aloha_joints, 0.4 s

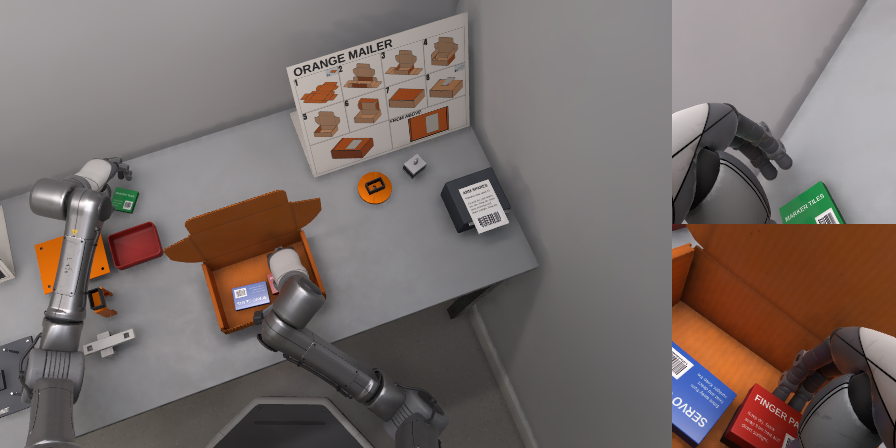R joints 16 13 -48 116 0 -86 36, 506 -19 821, -3 -1 -100, 94 34 -3, 43, tips 14 21 134, 26 80 135, 7 80 135, -11 47 61. L joints 26 28 -6 85 31 -72 0, 707 379 836, -2 1 -100, -98 20 3, 68, tips 12 -9 134, 26 -93 135, 6 -93 135, -11 -43 71. Torso joints 769. Base. Camera 210 -139 2099, 32 0 -95, 1 -100 0
[0.456, 0.483, -0.104, 1.492, 0.537, -1.261, -0.001, 0.65, 0.012, -0.009, 0.134, 0.026, -0.093, 0.135, 0.006, -0.093, 0.135, -0.011, -0.043, 0.071, 0.276, 0.229, -0.838, 2.017, 0.001, -1.501, 0.631, 0.41, 0.014, 0.021, 0.134, 0.026, 0.080, 0.135, 0.007, 0.080, 0.135, -0.011, 0.047, 0.061, 0.769, 0.000, 0.000, 0.000]

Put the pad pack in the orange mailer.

[0.456, 0.483, -0.104, 1.491, 0.537, -1.261, -0.002, 0.66, 0.012, -0.009, 0.134, 0.026, -0.093, 0.135, 0.006, -0.092, 0.135, -0.011, -0.044, 0.071, 0.263, 0.234, -0.837, 2.002, 0.001, -1.471, 0.631, 0.27, 0.014, 0.043, 0.129, 0.025, 0.070, 0.133, 0.006, 0.069, 0.132, -0.011, 0.047, 0.061, 0.769, 0.000, 0.000, 0.000]
